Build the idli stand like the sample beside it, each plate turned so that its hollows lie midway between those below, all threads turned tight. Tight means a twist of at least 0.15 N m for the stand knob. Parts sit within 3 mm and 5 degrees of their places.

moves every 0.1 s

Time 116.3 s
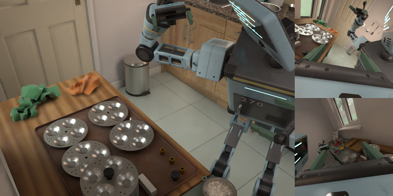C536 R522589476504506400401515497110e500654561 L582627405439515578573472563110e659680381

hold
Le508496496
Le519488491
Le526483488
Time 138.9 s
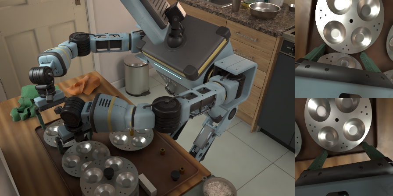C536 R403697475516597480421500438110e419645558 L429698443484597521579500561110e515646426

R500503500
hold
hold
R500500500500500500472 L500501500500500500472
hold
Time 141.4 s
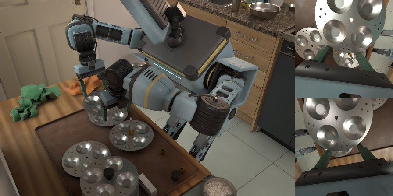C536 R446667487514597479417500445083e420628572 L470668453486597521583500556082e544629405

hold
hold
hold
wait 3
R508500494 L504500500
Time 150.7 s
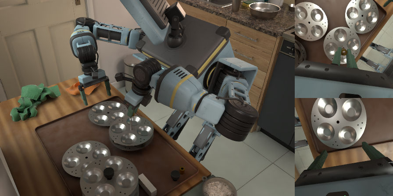C536 R442690505515597479420500440110e419639592 L484666452473595518554499584017e562629399

L494500503500501501500
hold
hold
L500500500
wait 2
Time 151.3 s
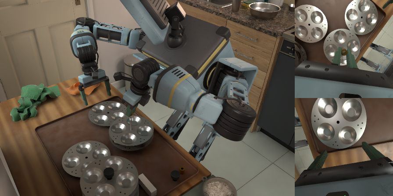C536 R443690505515597479420500440110e419639592 L483666453473595518554500584017e560629399

hold
L500502500
L500505500
L500508500
L500509500
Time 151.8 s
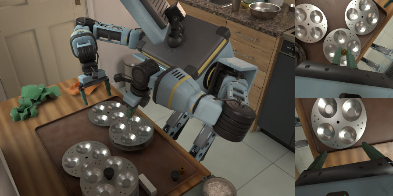C536 R443690505515597479420500440110e419639592 L483668453472595518554500584017e560630399

L501510500
L501513500
L500521500
L499527500e500510498
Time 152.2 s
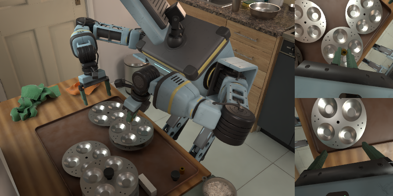C536 R443690505515597479420500440110e419639592 L483675453473595518554500584017e560633398

L500527500
L500523500
L500515500
L500508500
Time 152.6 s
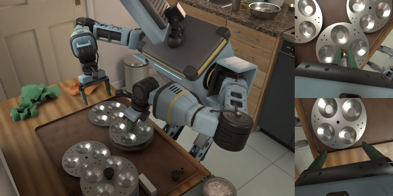C536 R443690505515597479420500440110e419639592 L483685453473595518554500584017e560637397

hold
hold
hold
L500500499500500500515
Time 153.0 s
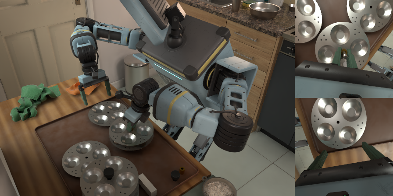C536 R443690505515597479420500440110e419639592 L483685453472594518554500584017e560638397

hold
L500500500
hold
L500499500500500500511
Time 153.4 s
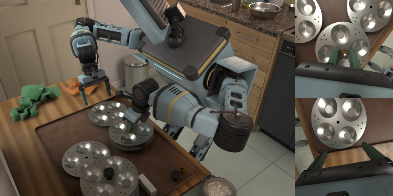C536 R443690505515597479420500440110e419639592 L483685453472594518554500584038e560638397

L500494500
L499489502500501500522
L491489512499504499500
L483491523499508498531
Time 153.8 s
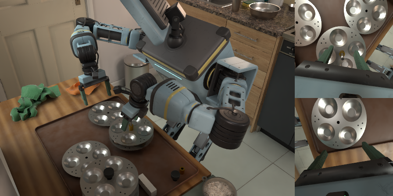C536 R443690505515597479420500440110e419639592 L480681456474595518558500582071e557636398

L476495532499512498500e460492516
L473500536498514498527e455493521
L476509533498514499500
L481518525498514499509
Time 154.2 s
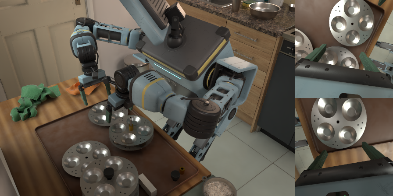C536 R442690505515597479420500440110e419639592 L471682469480596520572500570106e539634406

R500499500 L489523514499512499500
L496522506499509499500
L500513502
L500504500500501500500
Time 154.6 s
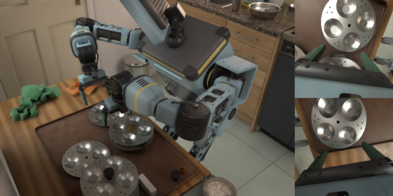C536 R442689505515597479420500440110e419639592 L468691473484597521580500559110e533639409

hold
hold
hold
R501505500 L501505500
R502510500 L502510500
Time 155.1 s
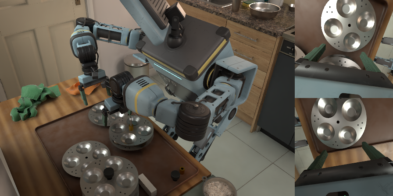C536 R443690505515597479420500440110e419639592 L468691473485597521580500559110e533639409

R502514500 L501514500
R501516499 L500515500
R501513500 L501513500
R500509500 L501509500
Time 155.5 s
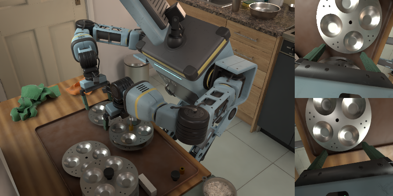C536 R443696505515597479420500440110e419642591 L469698473485597521580500559110e533643409

L500504499
L499501500
hold
hold
